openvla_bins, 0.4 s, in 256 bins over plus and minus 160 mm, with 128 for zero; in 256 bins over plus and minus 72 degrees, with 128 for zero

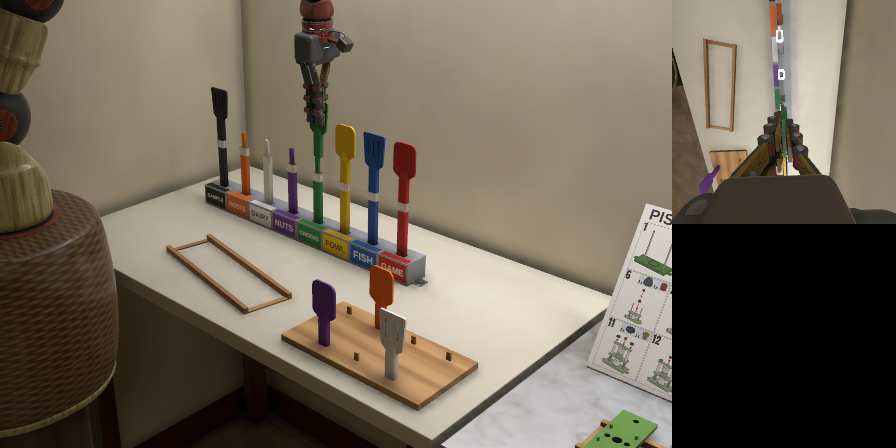R -38 -231 1929, 0 91 42, 68 -31 67, 3. Base. Camera 889, 0 -91 -42

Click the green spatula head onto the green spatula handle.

127 146 137 128 128 128 0 128 128 128
